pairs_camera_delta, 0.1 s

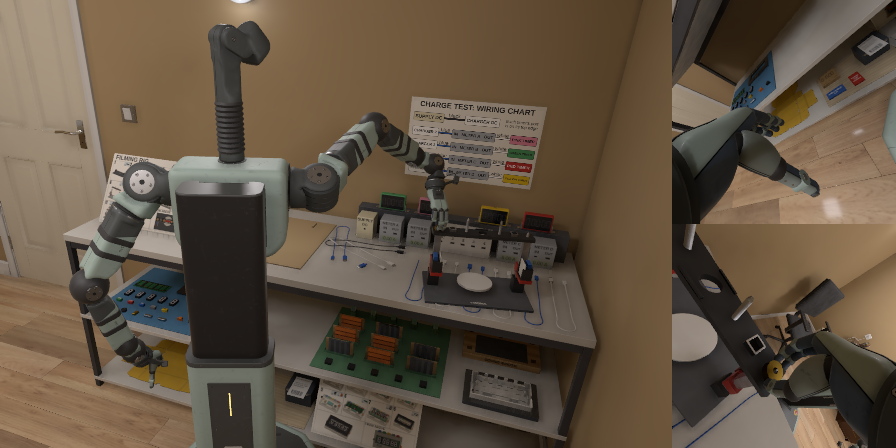R 335 4 1548, -3 91 41, 8 42 -91, 23, tips 13 21 105, 20 58 105, 5 56 105, -9 33 55. L -586 490 1554, -2 91 41, 4 41 -91, 81, tips 13 10 103, 18 -89 104, 3 -90 105, -11 -90 102. Base. Camera 1620, 3 -92 -40

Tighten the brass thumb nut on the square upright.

R: position x=+0 y=+0 z=+1 rotation rx=-0.7 ry=+10.2 rz=+4.6 grip=-17 thumb thumb_x=+1 thumb_y=+15 thumb_z=-5 index index_x=-1 index_y=-6 index_z=-2 middle middle_x=+0 middle_y=-5 middle_z=-3 ring ring_x=+0 ring_y=+1 ring_z=-2 | L: position x=+0 y=+0 z=+0 thumb thumb_x=+0 thumb_y=+0 thumb_z=+0 | base forward=+0 left=+0 turn_left=+0.0
